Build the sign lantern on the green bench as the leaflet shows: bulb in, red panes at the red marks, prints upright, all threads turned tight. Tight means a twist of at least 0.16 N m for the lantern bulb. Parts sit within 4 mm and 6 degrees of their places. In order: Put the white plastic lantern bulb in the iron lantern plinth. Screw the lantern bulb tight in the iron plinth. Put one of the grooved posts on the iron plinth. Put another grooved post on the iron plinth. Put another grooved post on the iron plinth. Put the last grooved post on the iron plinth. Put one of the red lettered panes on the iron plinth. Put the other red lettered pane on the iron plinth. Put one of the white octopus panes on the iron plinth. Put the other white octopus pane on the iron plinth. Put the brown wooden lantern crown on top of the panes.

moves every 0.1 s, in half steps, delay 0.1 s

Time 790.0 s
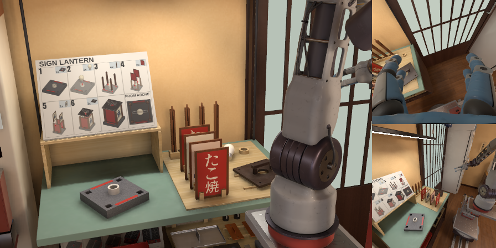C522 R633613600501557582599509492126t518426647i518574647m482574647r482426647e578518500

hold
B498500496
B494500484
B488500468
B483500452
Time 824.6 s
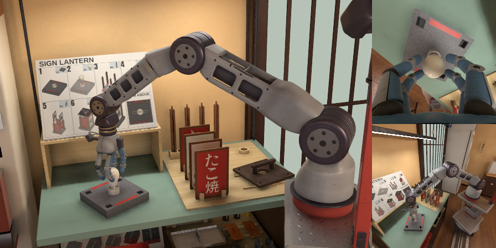C522 R428686599500600500527500596047t519469646i518531647m482531647r482469646e500575562

R500500500498386501500
R500500500500386500500
R500500500500384500500
R500500500500384500500
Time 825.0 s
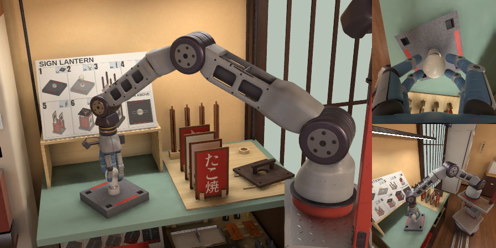C522 R428686599500600500449500586047t519469646i518531647m482531647r482469646e500575562

R500500500500386500500
R500500500500386500500
R500500500500386500500
R500500500500386500500
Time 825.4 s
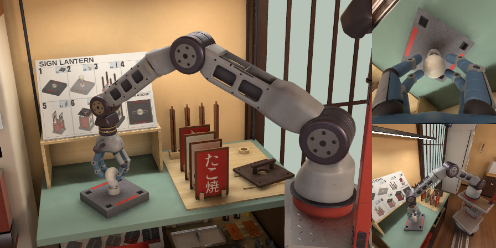C522 R428686598500600500405500531047t519469646i518531647m482531647r482469646e500575562

R500500500500386500500
R500500500500384500500
R500500500500384500500
R500500500500386500500
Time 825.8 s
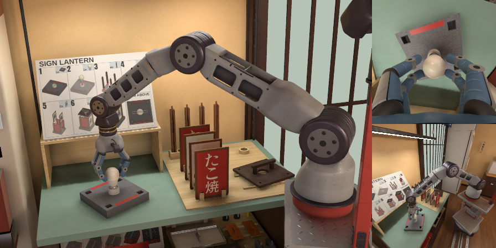C522 R428686599500600500412500452047t519469646i518531647m482531647r482469646e500575562

R500500500499386498500
R500500500499386498500
R500500500500386500500
R500500500500386500500
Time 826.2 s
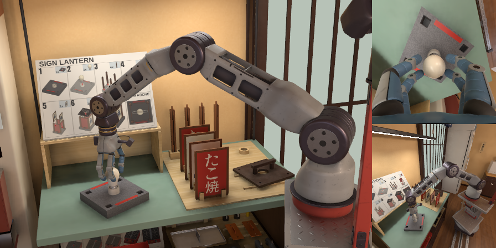C522 R428686599501600500485500401047t519469646i518531647m482531647r482469646e500575562

R500500500500384500500
R500502500498390501500t500501500i500498500m500498500r500502500
R500500500498420501500t500504500i500495500m500495500r500505500
R500500500500452500500i500495500m500495500
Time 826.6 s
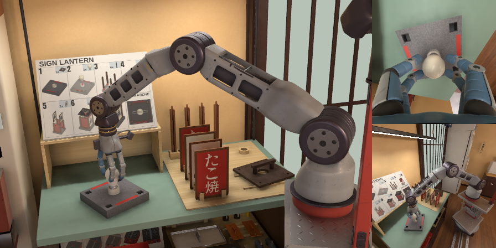C522 R428686598500600500562500421046t519469646i518531647m482531647r482469646e500575562

R500500500500478500500t500504500i500495500m500495500r500505500
R500500500t500504500i500495500m500495500r500505500
Rt500504500i500495500m500495500r500505500
Rt500504500i500495500m500499500r500499500
